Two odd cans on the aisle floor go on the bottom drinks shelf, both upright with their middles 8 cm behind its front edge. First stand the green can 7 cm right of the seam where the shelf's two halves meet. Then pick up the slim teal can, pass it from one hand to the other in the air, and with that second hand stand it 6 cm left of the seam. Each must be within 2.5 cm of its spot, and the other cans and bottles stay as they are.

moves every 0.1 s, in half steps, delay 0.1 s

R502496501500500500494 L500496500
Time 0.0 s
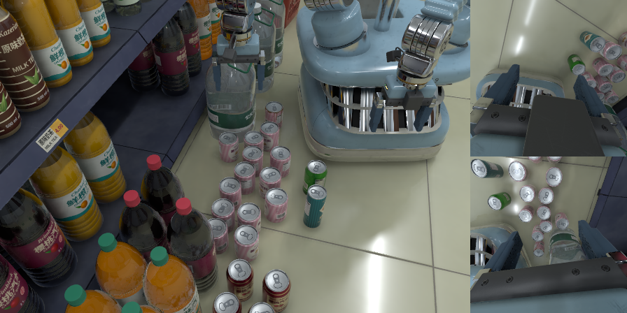C545 R497638453500600500400500502094e524527508 L589649423500600500400500502094e629540471

R506504501498498499500
R513514500496492500500
R526534497491482500500 L502498501
R538554494487472500500
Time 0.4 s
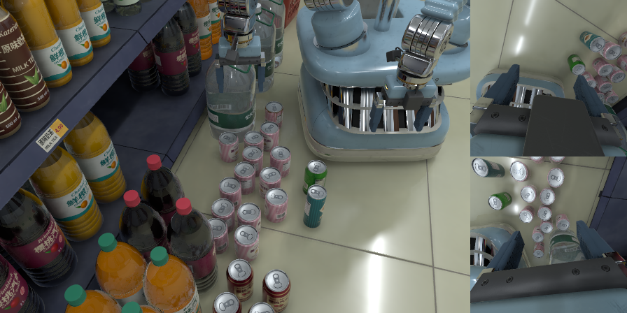C545 R500641452500600498400500497088e523527508 L589649423500600500400500502094e629540471

R550568493483466499500
R553570492481464498500
R553566492480462495500
R550564493480462495500
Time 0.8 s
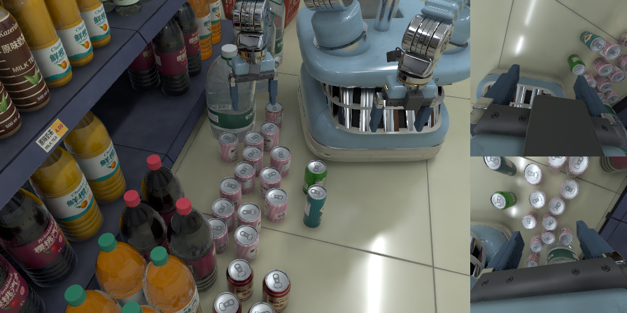C545 R509654451504599487403500474088e520530502 L589649423500600500400500502094e629540471

R550564493481460493500
R549562494482460491500
R549560494483462490500
R549560494483462490500
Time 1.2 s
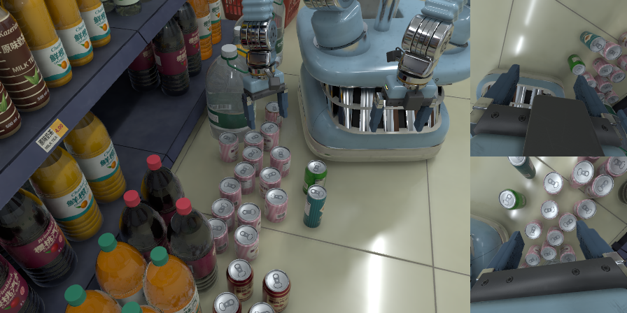C545 R518667449513597478413501450088e511537497 L589649423500600500400500502094e629540471

R550560493483460490500
R551560495484460488500
R551560495484462486500
R553560496484462486500
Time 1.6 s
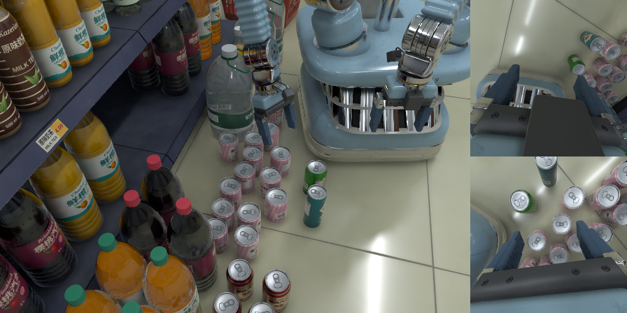C545 R526677448525593473427500432088e501547494 L589649423500600500400500502094e629540471

R553562496485462484500
R554564499487460485500
R555568500490462484500
R557570500490462484500
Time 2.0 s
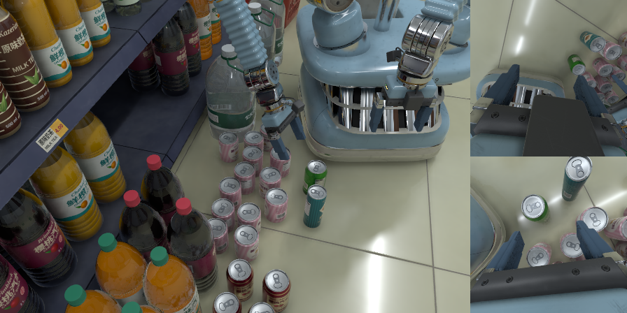C545 R537692447543587474449500414088e487570491 L589649423500600500400500502094e629540471

R551562500492468485500
R536544499494478489500
R521524499498488495500
hold
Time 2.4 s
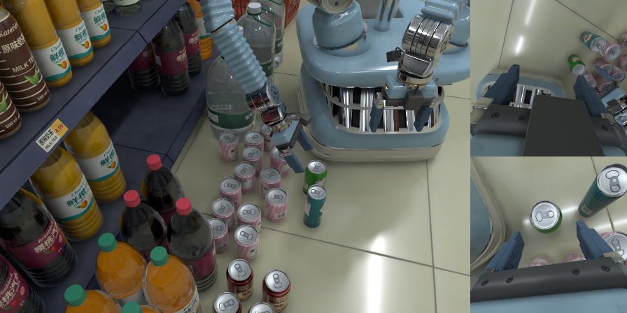C545 R545701447553582479463500407088e482585491 L589649423500600500400500502094e629540471

R502500501
hold
R502496501
R503498499
R508502497
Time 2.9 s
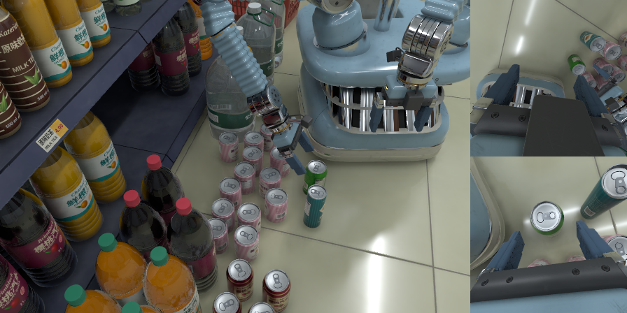C545 R545702447553582479464500407088e482587490 L589649423500600500400500502094e629540471

R518512495
R534526489
R545542484
R551552482
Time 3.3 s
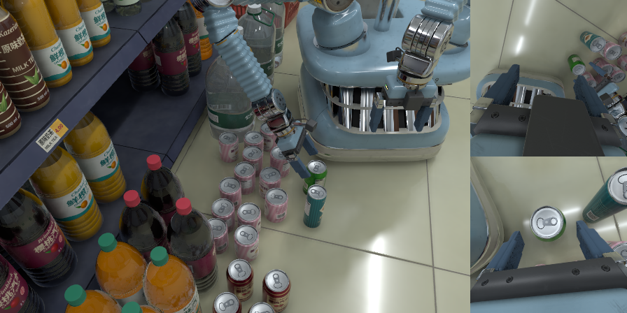C545 R550706446554582479464500407088e483589485 L589649423500600500400500502094e629540471

R548556483
R542550486
R530540488
R519526491
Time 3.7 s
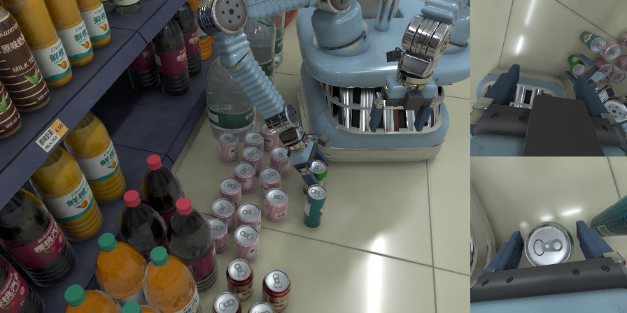C545 R559717443554582479464500407088e489600471 L589649423500600500400500502094e629540471

R511518494500500500494
R508508497
R504504500
R503498499499500502494
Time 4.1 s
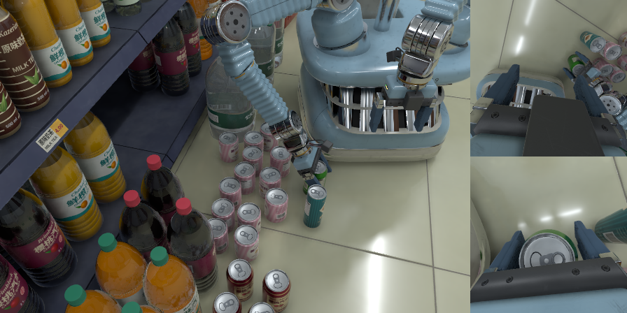C545 R560720442554582480464500407082e491603469 L589649423500600500400500502094e629540471

R502498501
R502498501500500500494
hold
R500498500498500499494
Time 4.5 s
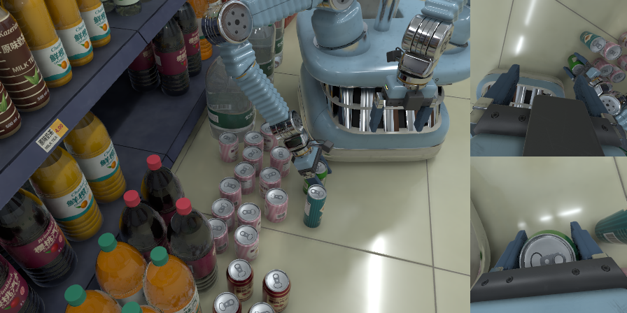C545 R561720442553582480464500407070e491602468 L589649423500600500400500502094e629540471

hold
hold
R501496498500500500500
R501484498
R501468498
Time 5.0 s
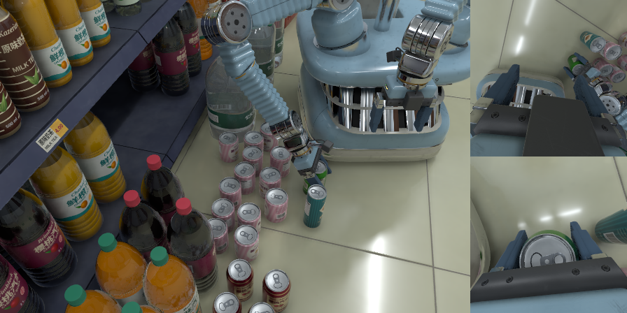C545 R560720442554582480464500407070e491602469 L589649423500600500400500502094e629540471

R500438500500502500500
R500414500500506500500
R498404499499520502500
R495406496500532500500
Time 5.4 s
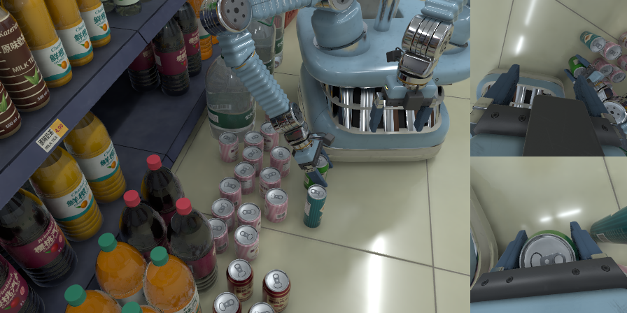C545 R560711442553582479463500407070e491594470 L589649423500600500400500502094e629540471

R489414495500542500500
R481420493500542500500
R470428493500544500500
R458436491500544500500
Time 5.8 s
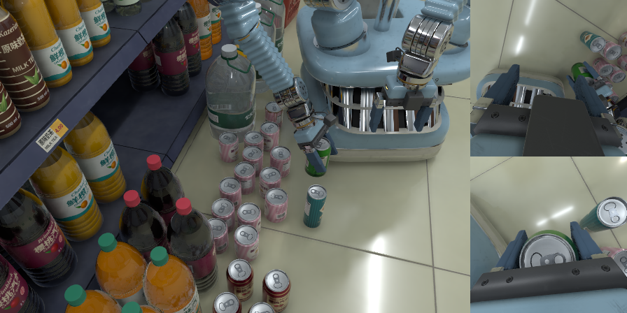C545 R558693441545582465439500421070e494574474 L589649423500600500400500502094e629540471

R445448490500544500500
R439460489500544500500
R433474488500544500500
R432482490500544500500
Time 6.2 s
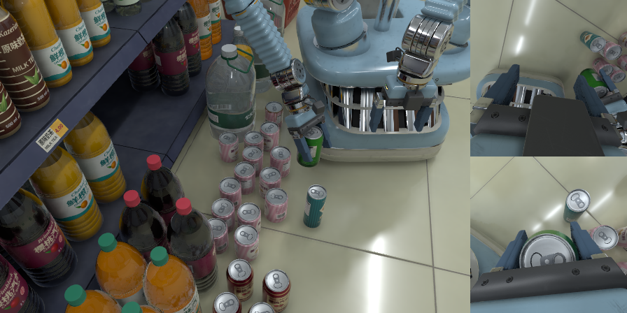C545 R549685439535582455421500438070e493567481 L589649423500600500400500502094e629540471

R429488491499544502500e489494532
R430492494499544502500e489498528
R431496496499544502500
R432494499500542500500
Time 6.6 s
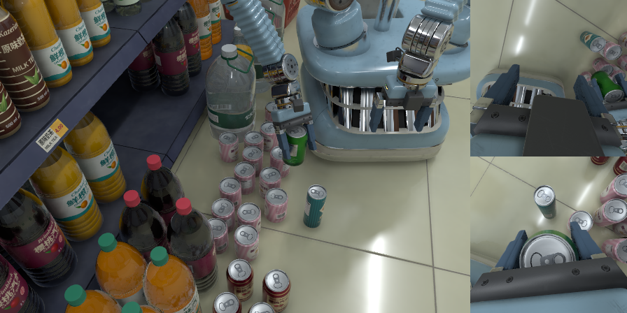C545 R536683437521582447407500463070e491564487 L589649423500600500400500502094e629540471

R431494501500542500500
R432494503500544500500
R433496506499544502500
R433494511500544500500
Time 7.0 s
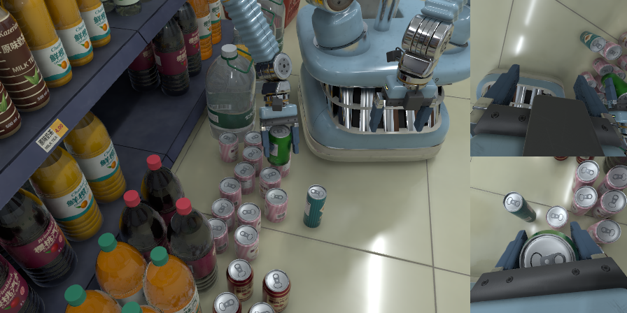C545 R522683437504582443400500494070e490563491 L589649423500600500400500502094e629540471

R434494513500544500500
R433494515500544500500
R437496517501544503500
R436494519502544501500
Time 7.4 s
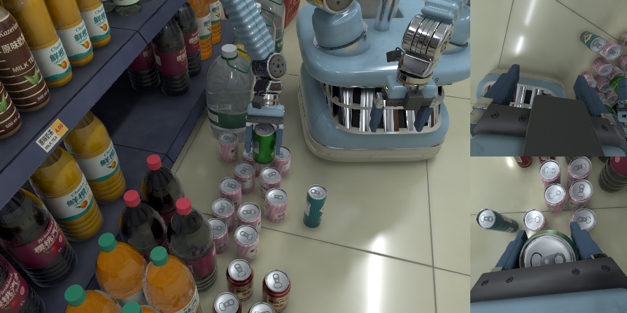C545 R511683439489582443402500519070e490563493 L589649423500600500400500502094e629540471

R437494521500544500500e497498512
R436494523500544500500e496498514
R439494527500544500500
R440494529500542500500
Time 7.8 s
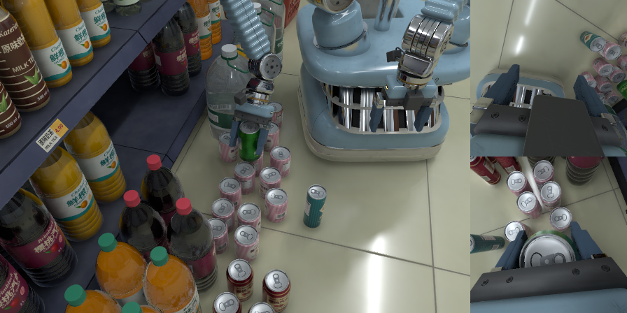C545 R497683443472582450413500549070e490562495 L589649423500600500400500502094e629540471

R439494531500544500500
R438494533500544500500 L499498502500500500482
R440492534500544500500 L493506501497500501500
R441492536502544501500 L482518500493500501500
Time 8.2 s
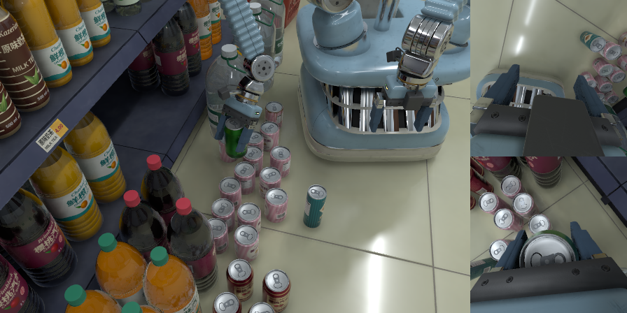C545 R485683449459582460431501572070e490561497 L589649423500600500400500502084e629540471

R443494537502542501500 L462538500488500501500
R442494539500544500500 L445556499482500500500
R442494543499544502500e497502512 L429572495476500500500
R441494545499544502500 L423578495471500502500
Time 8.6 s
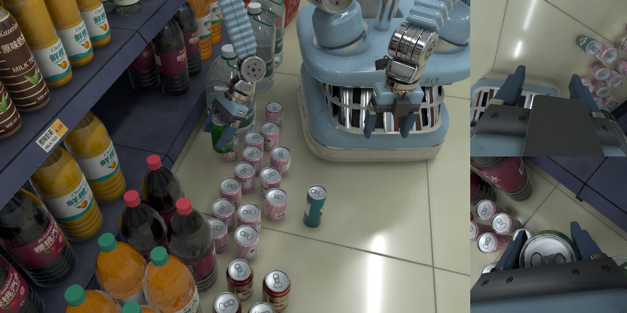C545 R474683456450582473454500589070e490560498 L581657423500600492400500502076e618546472

R443494546500542500500 L418582495468500503500
R442494548500542500500 L418582495466500502500
R443494551500544500500 L416582496466500502500
R441494554500544500500 L416582496468500503500
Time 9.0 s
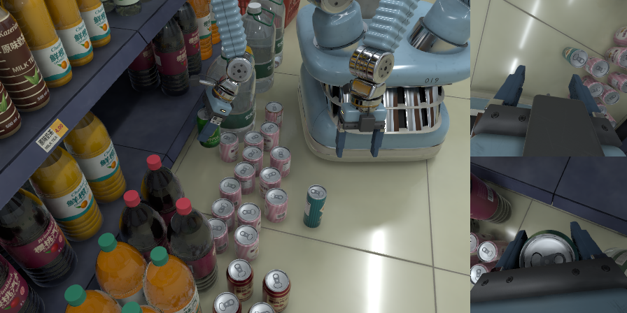C545 R463683465444582488480500598070e490559499 L566673422500596473400500502076e598560481

R441492556500544500500 L422576497471500502500
R442492557500542500500 L430568498475500501500
R453492549500534500500 L445550499481500502500
R468494536500524500500e495504511 L463532498488500501500
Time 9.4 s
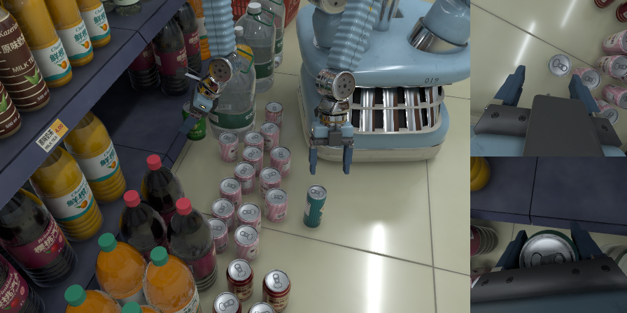C545 R453683474443582503505500600070e490559500 L553686421500591458400500501076e586574489

R484494521 L483512499493502501500
R494494508500506500500
hold
hold
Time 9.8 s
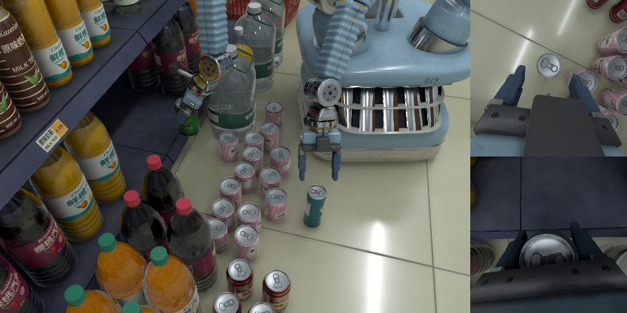C545 R449683479444582509516500599070e489559502 L548691421499588453400500502076e583581493

hold
hold
L500496500
R502492501 L500494500
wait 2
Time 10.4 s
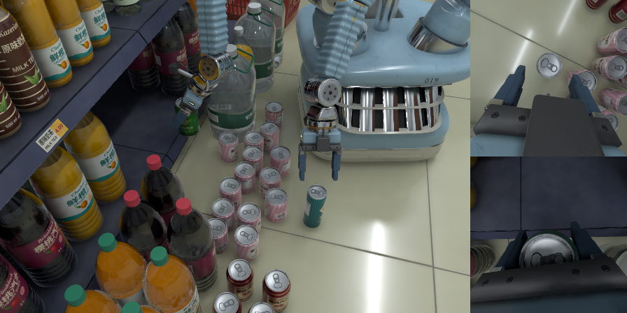C545 R449682479443582509516500599070e489559502 L548691421499588453400500502076e583581493

hold
R488494503500502500500
R471496506
R441496512500506500500
R416496518500510500500
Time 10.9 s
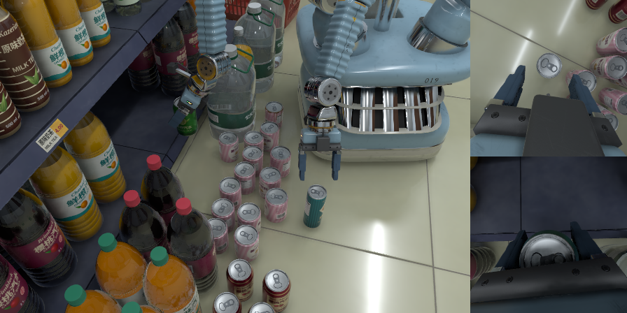C545 R447682479444582510517500599070e489559502 L548691421499588453400500502076e583581493

R397496522499514502500e483526508
R392498522499514502500
R408506521500512500500
R429510515500510500500
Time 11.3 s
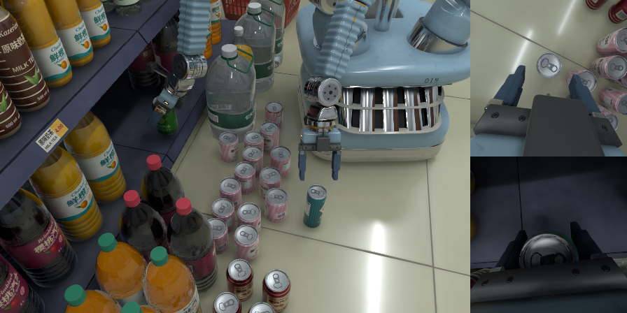C545 R429683483444582514524500597070e487564503 L548691421499588453400500502076e583581493

R458518509
R478520505499504502500
R489514504
hold
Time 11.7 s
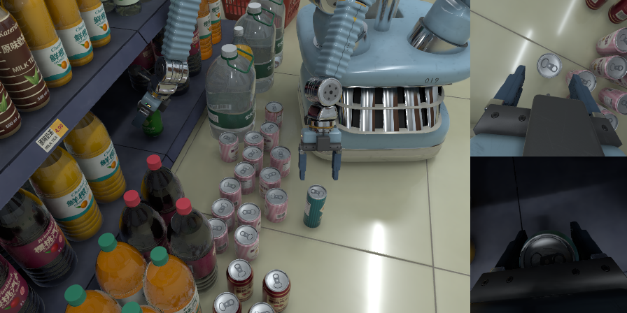C545 R419686484445582517529500596070e484570502 L549691421499588453400500502076e583581493

R500496500500500500500 L500496500
hold
hold
hold
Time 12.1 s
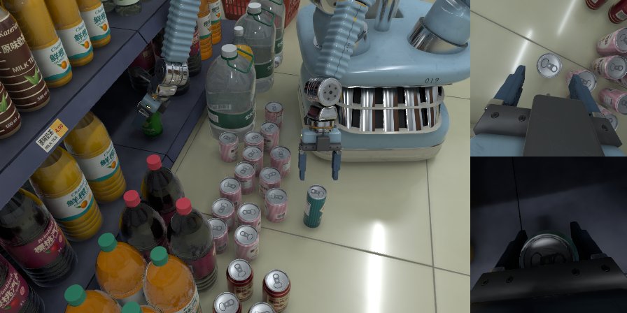C545 R419687484445582517529500596070e483571502 L548691421499588453400500502076e583581493

hold
R505496498
R512498497
R518498495
R518494495
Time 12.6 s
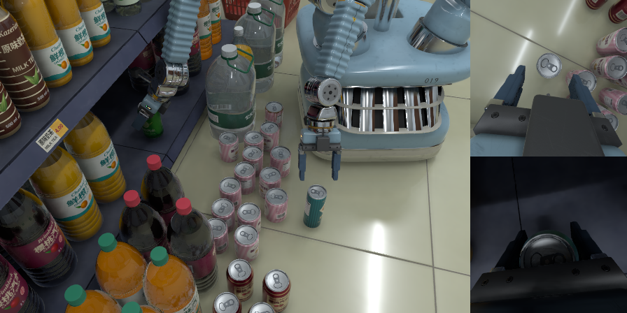C545 R420688484445582517529500596070e483571501 L548691421499588453400500502076e583581493

L499496502
hold
hold
hold
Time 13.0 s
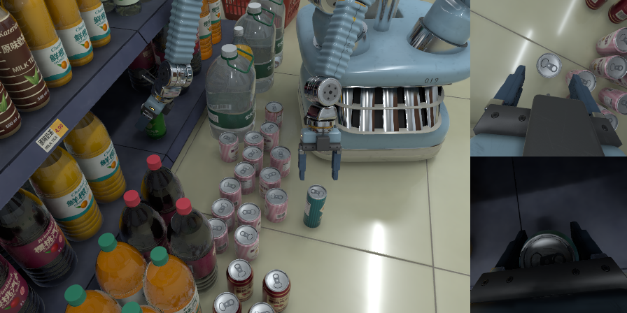C545 R422688483445582517529500596070e484570501 L548691421499588453400500502076e583581493

hold
R502494501e505500480
Re512496466
Re515496454
Re514498456
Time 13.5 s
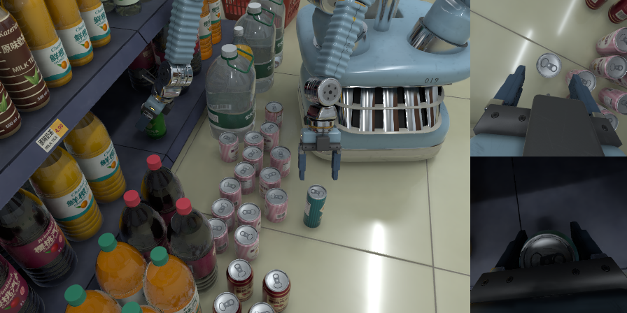C545 R422688483445582517529500596070e486569496 L548691421499588453400500502076e583581493

L503496499
hold
hold
hold
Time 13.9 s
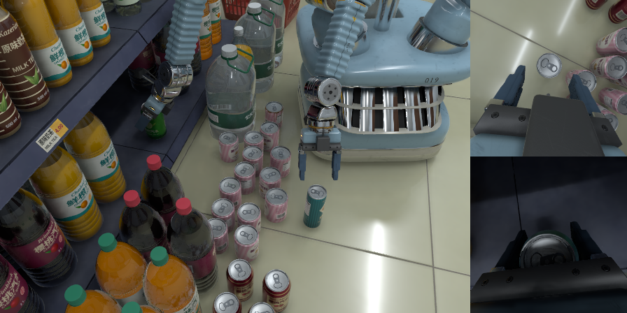C545 R422688483445582517529500596070e487569493 L549691421499588453400500502076e583581493

hold
R497494501501500503500
R496494503
R494496504500500504500
R494496504500500504500
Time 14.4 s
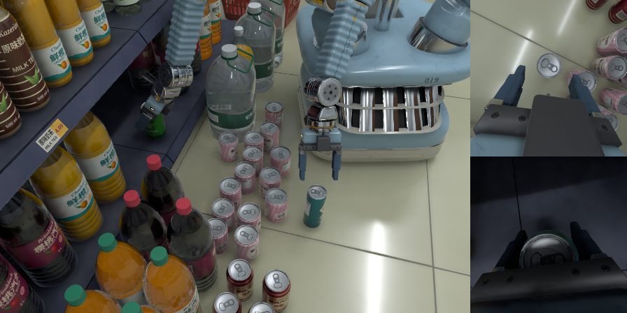C545 R421688484444581517529500596070e487569492 L549691421499588453400500502076e583581493

R494498504
R495498502
R496500503
R499502502
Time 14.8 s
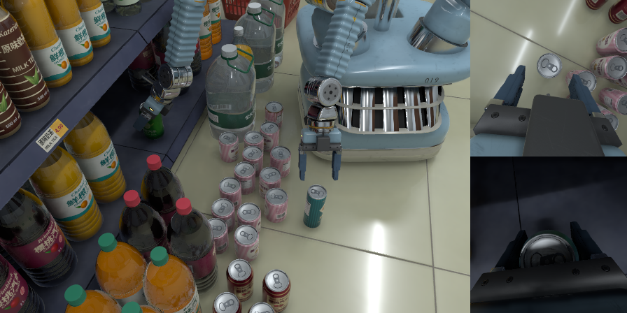C545 R420689484442580517529500596070e486570493 L549691421499588453400500502076e583581493

R501504503
R502506501
R502494501
hold
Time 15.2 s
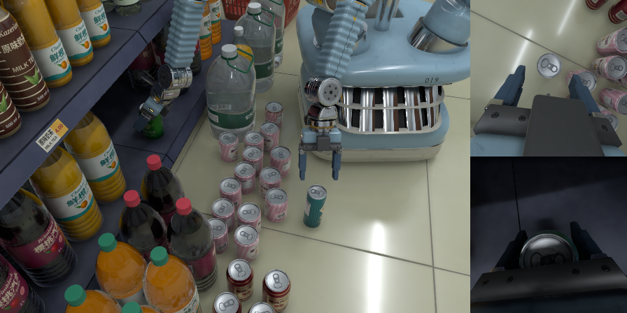C545 R420689484443580517529500596070e486571493 L548691421499588453400500502076e583581493

hold
hold
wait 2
R500496500500500500518
hold
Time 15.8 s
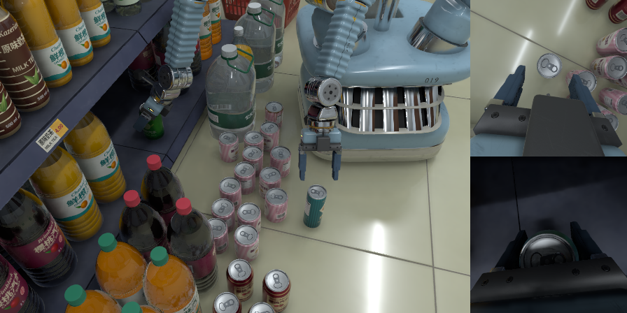C545 R420689484442580517529500596070e486571492 L549691421499588453400500502076e583581493

hold
hold
R502496501
R510494498
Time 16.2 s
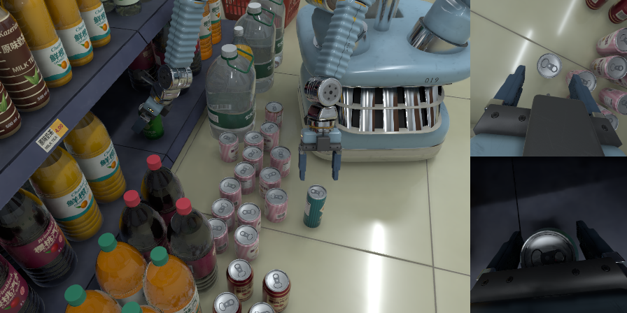C545 R420689484442580518529500596088e486571492 L549691421499588453400500502076e583581493

R522492495
R538488489
R553486485
R570482478
